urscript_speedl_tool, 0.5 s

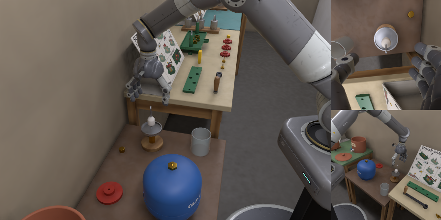R -65 602 917, 0 100 0, -91 0 42, 108, tips 0 -67 177, 30 64 178, 0 64 178, -30 64 178. Base. Camera 865, 0 59 81, 100 1 0

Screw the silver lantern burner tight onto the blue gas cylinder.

speedl(in_tool([-0.002, 0.003, 0.107, 0.00, 0.00, 0.00]), a=5)
rq_move(72)
set_thumb([0.000, 0.000, 0.000])
set_index([0.000, 0.000, 0.000])
set_middle([0.000, 0.000, 0.000])
set_ring([0.000, 0.000, 0.000])
set_base([0.000, 0.000, 0.000])
